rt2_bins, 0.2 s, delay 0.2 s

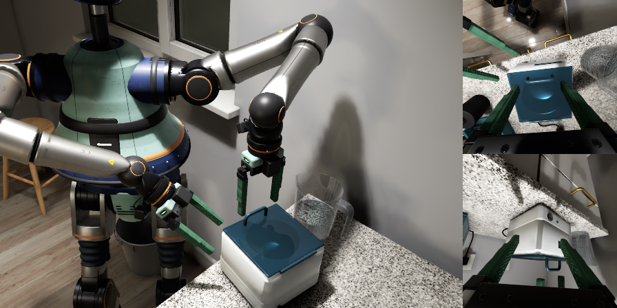R 328 275 113, 15 75 -64, -98 21 1, 80. L 306 374 191, 2 0 -100, -55 83 -1, 80. Camera 977 285 771, -83 3 -56, 1 100 4

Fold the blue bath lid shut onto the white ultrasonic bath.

0 125 114 147 128 128 128 0 128 127 154 129 129 128 1
